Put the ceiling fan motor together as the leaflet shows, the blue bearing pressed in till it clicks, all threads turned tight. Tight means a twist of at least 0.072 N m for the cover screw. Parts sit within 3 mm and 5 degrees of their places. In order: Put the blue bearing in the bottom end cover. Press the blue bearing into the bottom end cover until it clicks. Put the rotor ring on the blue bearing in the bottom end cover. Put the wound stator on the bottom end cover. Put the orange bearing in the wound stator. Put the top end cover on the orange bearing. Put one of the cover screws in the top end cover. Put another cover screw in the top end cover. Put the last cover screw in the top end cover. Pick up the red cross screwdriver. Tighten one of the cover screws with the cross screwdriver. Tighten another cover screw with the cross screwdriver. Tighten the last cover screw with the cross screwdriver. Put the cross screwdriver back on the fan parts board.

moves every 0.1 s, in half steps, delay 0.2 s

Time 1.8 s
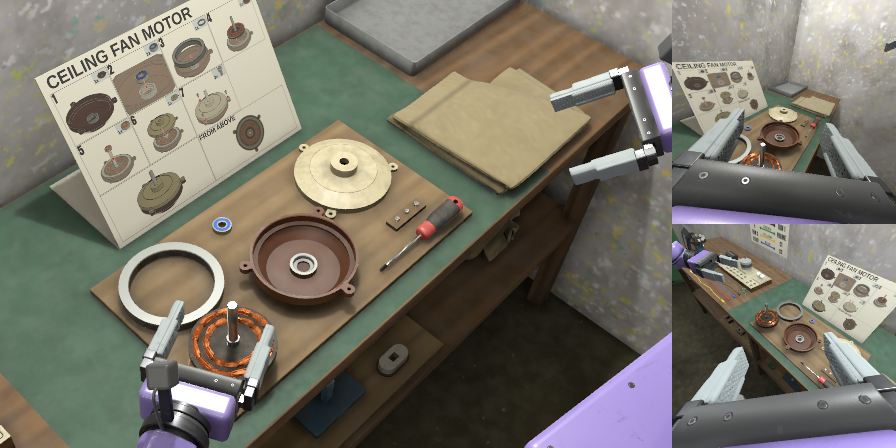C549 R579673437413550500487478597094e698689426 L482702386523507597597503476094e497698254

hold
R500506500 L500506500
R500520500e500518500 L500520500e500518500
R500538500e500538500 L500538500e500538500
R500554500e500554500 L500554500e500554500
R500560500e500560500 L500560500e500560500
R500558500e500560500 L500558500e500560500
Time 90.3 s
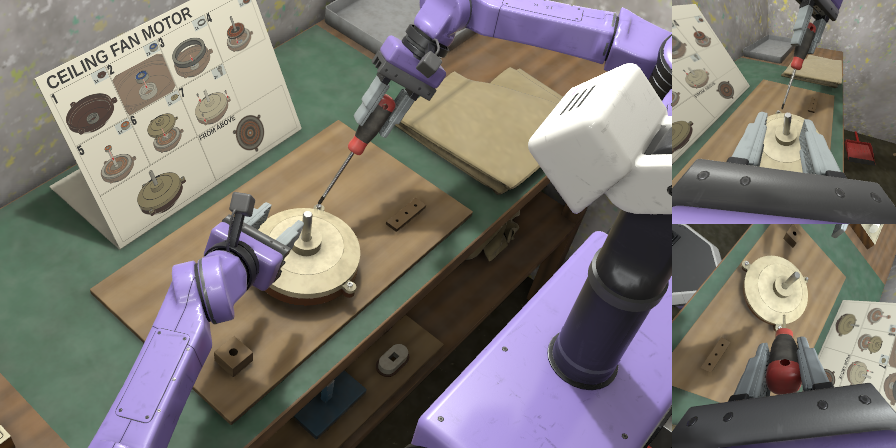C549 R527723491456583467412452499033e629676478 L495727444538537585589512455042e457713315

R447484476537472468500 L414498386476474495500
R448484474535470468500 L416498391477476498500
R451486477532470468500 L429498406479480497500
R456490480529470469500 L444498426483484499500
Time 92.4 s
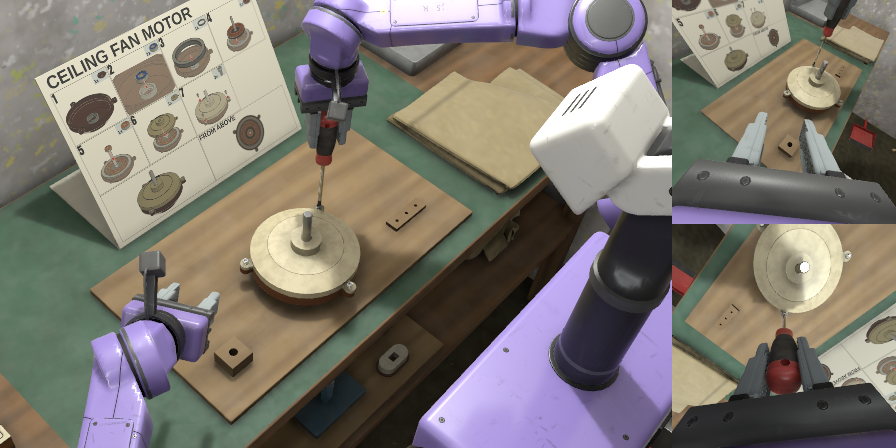C549 R511724484500600503403500474033e593657470 L470726411519556581598500478042e465700283

R501504498500652500500
R501504498498652499500
R501504498498654499500
R501504498498654499500
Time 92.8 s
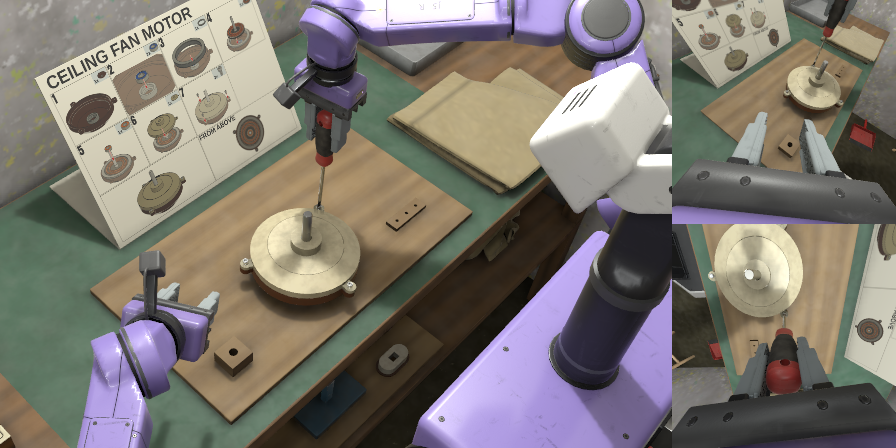C549 R511724484502600502422500563033e592655469 L470727411519556581598500478042e465700283

R501504498500652500500e496494494
R501506498500652500500
R500506500498652499500
R500506500498654499500
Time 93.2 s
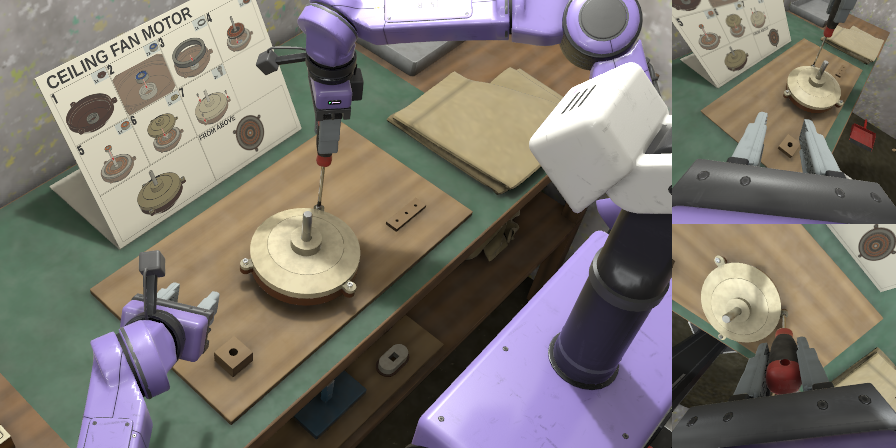C549 R511724484502600500496500600033e591655469 L470727411519556581598500478042e465700283

R500506500498654499500e499492493
R500506500498652499500
R500506500498652499500
R500506500498652499500
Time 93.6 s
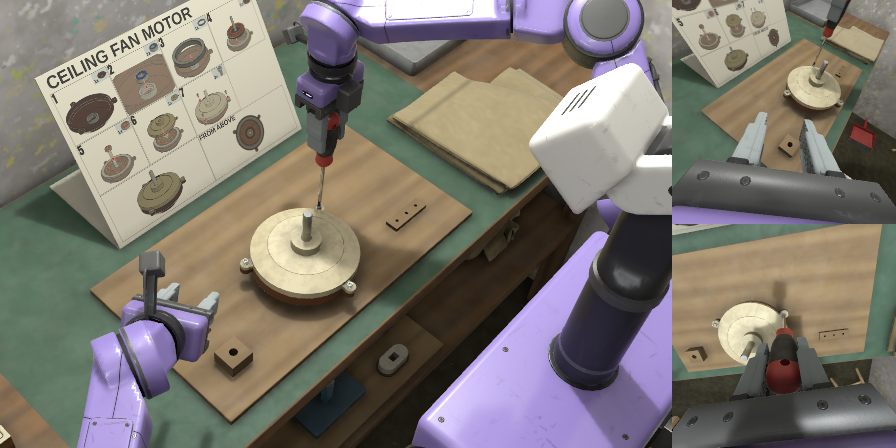C549 R511724483501600498572501569033e592654468 L470727411519556581598500478042e465700283

R498506499498652499500
R500506500498652499500
R500506500498652499500e494482484
R499506502498654499500
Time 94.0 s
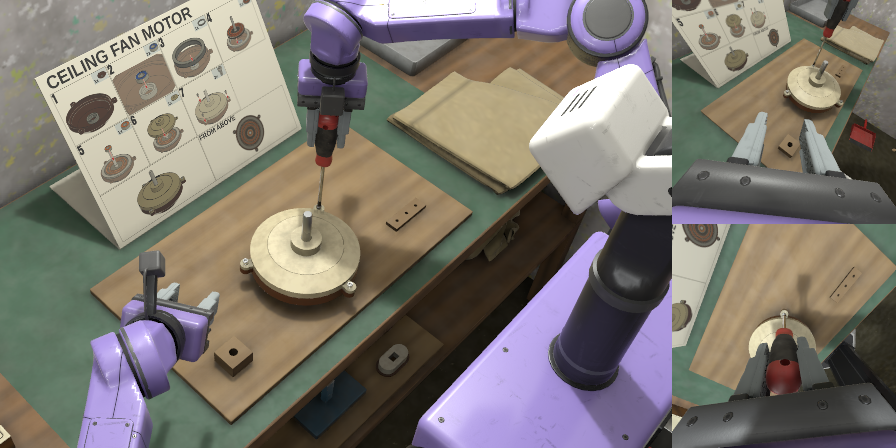C549 R511724484498600498600502492033e592652467 L470726411519556581598500478042e465700283

R499506502498654499500
R499506502498652499500
R500506500498652499500
R500504500498644499500
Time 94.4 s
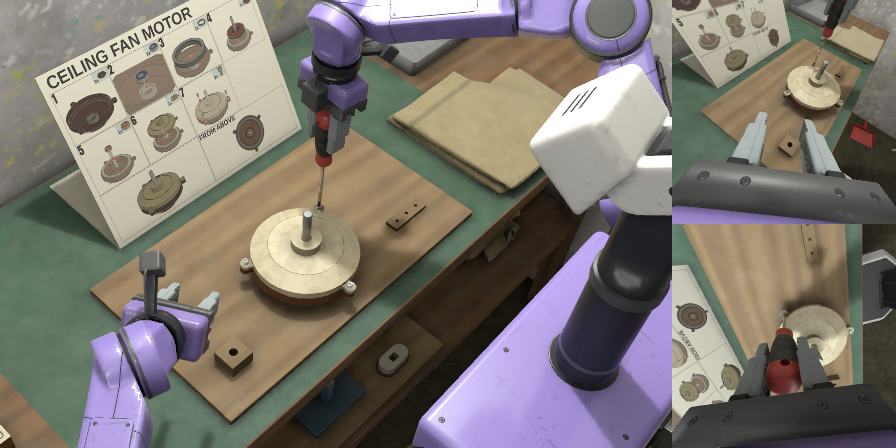C549 R511724484497600499560501420033e592649464 L470726411519556581598500478042e465700283

R500496500498600499500
R500490500498542499500
R500488500498466499500
R501488498500406500500
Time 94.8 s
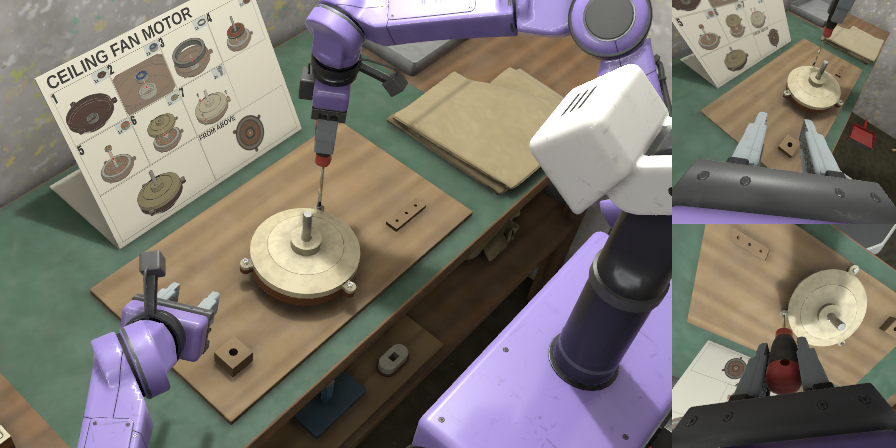C549 R511724484497600501492501400033e590647461 L470726411519556581598500478042e465700283

R503494499500368500500
R503498499500352500500
R500500500500348500500e503514517
R500500500500346500500
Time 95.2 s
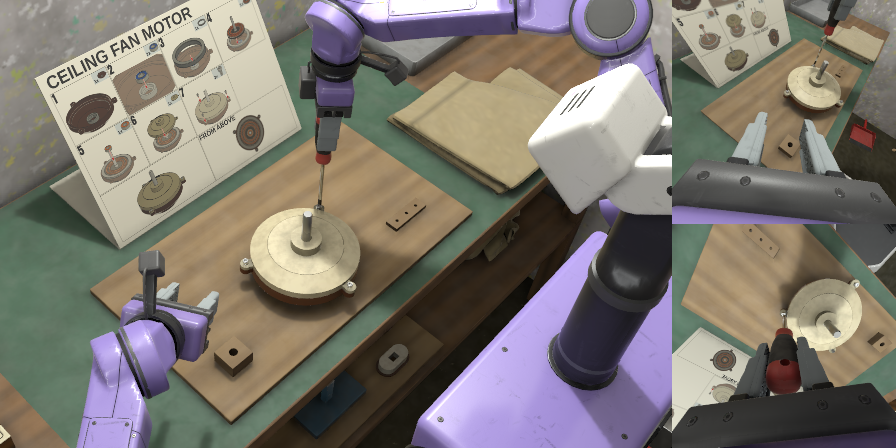C549 R511723484497600500520501402033e591648463 L470726411519556581598500478042e465700283

R500500500502346501500
R501500498502346501500
R501498498502346501500
R503500499500346500500
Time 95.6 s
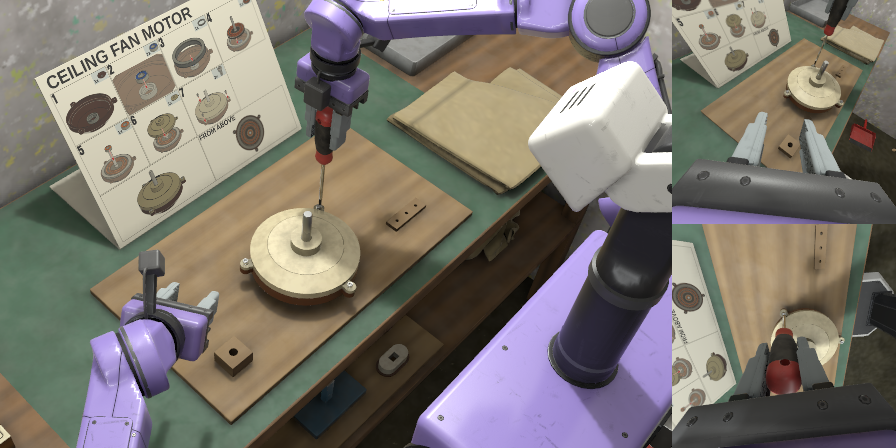C549 R511723484498600498587500450033e592650466 L470727411519556581598500478042e465700283

R502498501500346500500
R502500501500346500500
R500500500500346500500
R500500500500346500500
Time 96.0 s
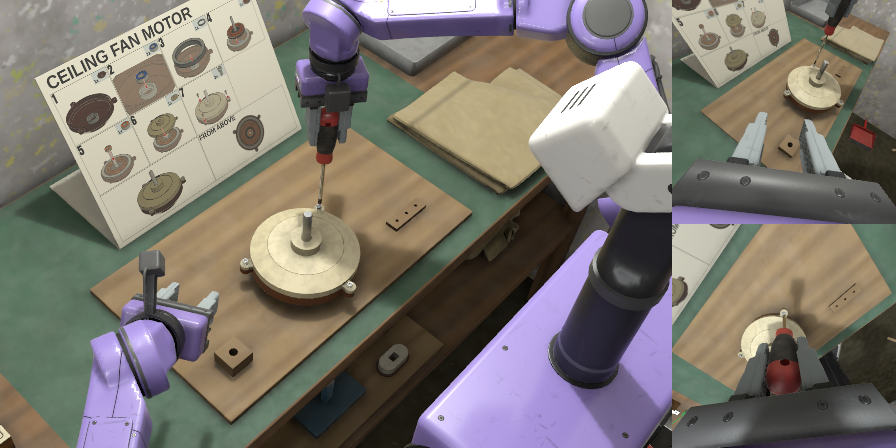C549 R511723483500600497597501523033e592653468 L470727411519556581598500478042e465700283

R500500500500346500500e496502500
R502500501500346500500
R502498501500346500500
R502498501500344500500
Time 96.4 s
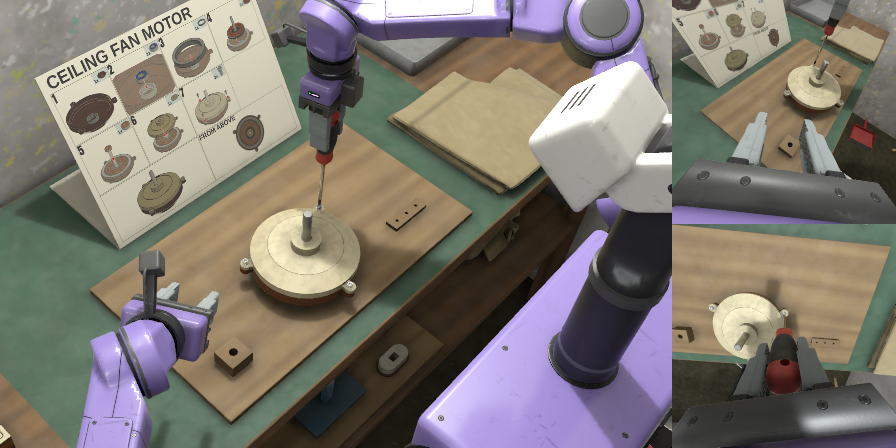C549 R511723484502600498536501593033e592654469 L470727411519556581598500478042e465700283

R500498500500344500500
R499500502500346500500
R499500502500346500500
R500500500500354500500
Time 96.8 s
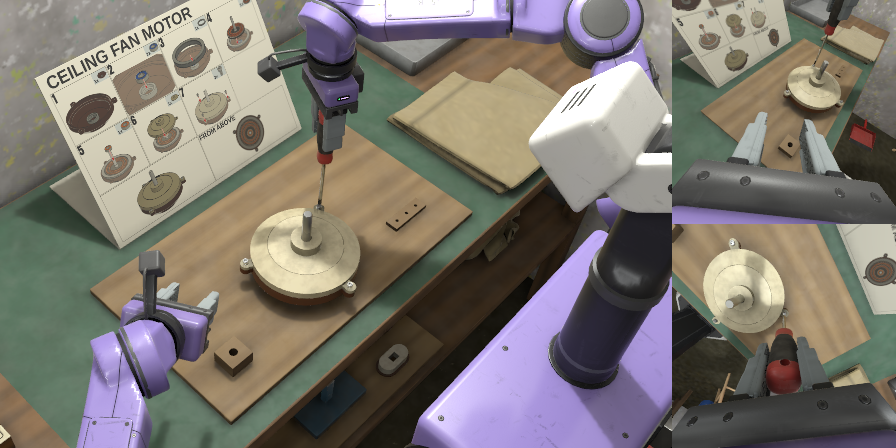C549 R511723484503600500462501592033e592655469 L470727411519556581598500478042e465700283

R500500500500394500500
R501498498500440500500
hold
hold
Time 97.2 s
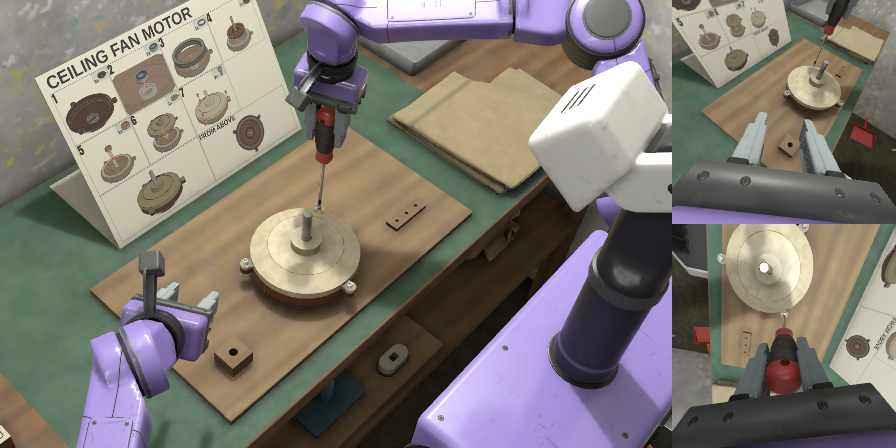C549 R511723484501600502404501527033e593656470 L470727411519556581598500478042e465700283

R500500500
hold
R500502500
R500506500501500498500
R500508500
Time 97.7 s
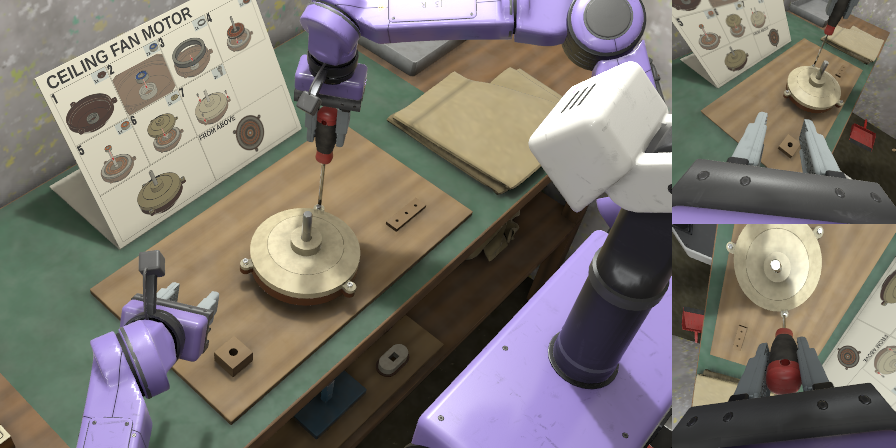C549 R511723484501600502401501517033e593656470 L470727411519556581598500478042e465700283

R500512500
R500510500502524501500
R503508499500570500500
R503506499500616500500e493494492
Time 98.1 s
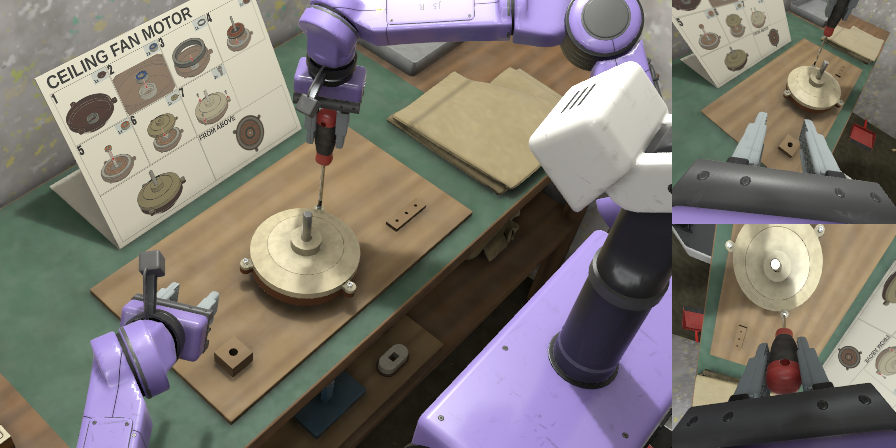C549 R511724484502600503401501517033e592656470 L470727411519556581598500478042e465700283

R502506501498644499500
R500506500498652499500
R501506498498656499500
R501506498498656499500
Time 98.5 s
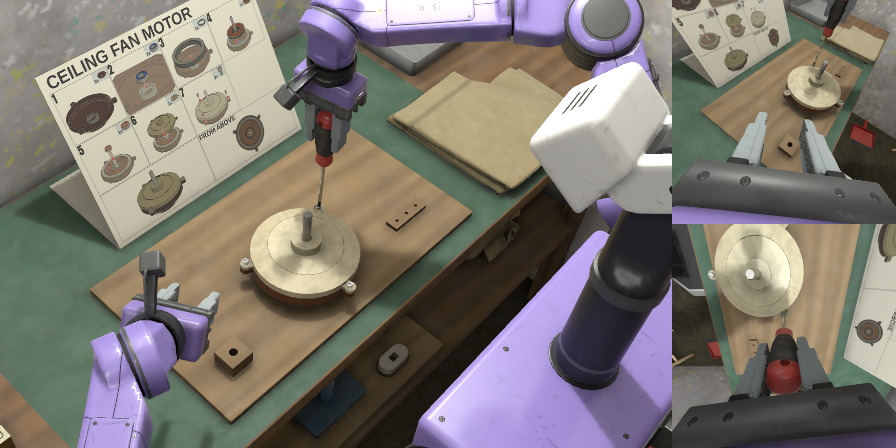C549 R511724484502600502421500562033e592656470 L470727411519556581598500478042e465700283

R501506498498656499500
R501506498498656499500
R499506497498656499500e498492495
R499506497498656499500
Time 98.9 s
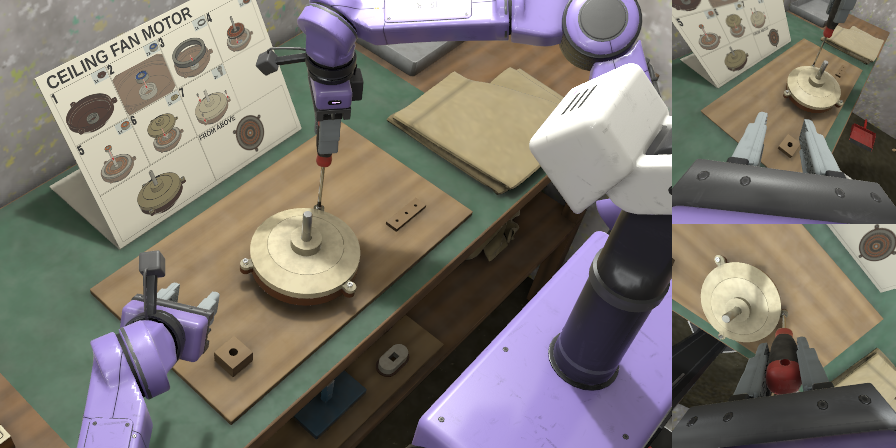C549 R511724484502600500496501600033e591655469 L470726411519556581598500478042e465700283

R498506499498656499500
R498506499498656499500
R498506499498656499500
R500506500498656499500
